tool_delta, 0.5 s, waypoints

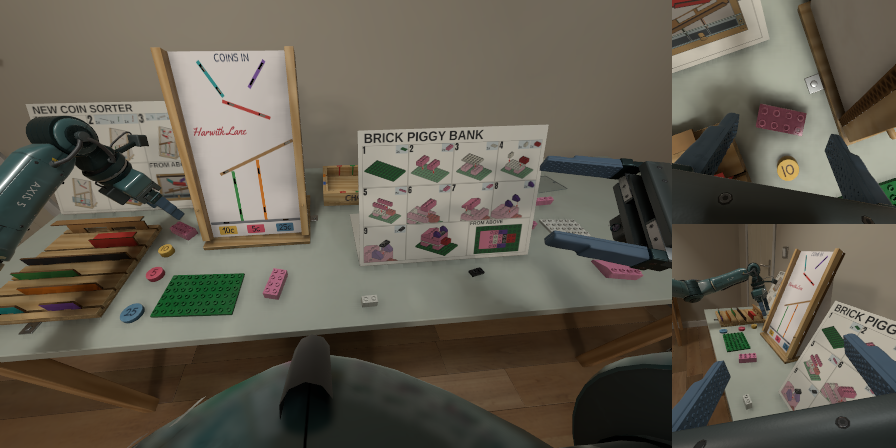R 275 167 224, -92 7 39, 35 -30 89, 110. L -418 345 426, 14 95 28, 89 1 -46, 84. Base. Head -5 43. Camera 440, 0 68 73, 100 0 0

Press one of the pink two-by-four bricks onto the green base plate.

R500500500 L499501507500498500500 B500500500
